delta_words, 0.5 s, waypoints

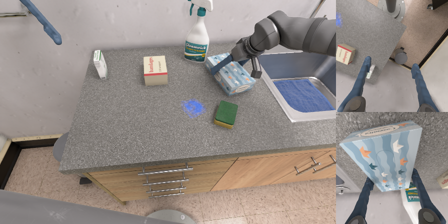R 251 457 584, -17 87 47, -94 0 -34, 115. L -321 209 344, 0 100 0, -91 0 -42, 124. Camera 509, 0 80 60, 100 0 0

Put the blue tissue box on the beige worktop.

R up 33 near 1 tipaway 0 close 4 L right 0
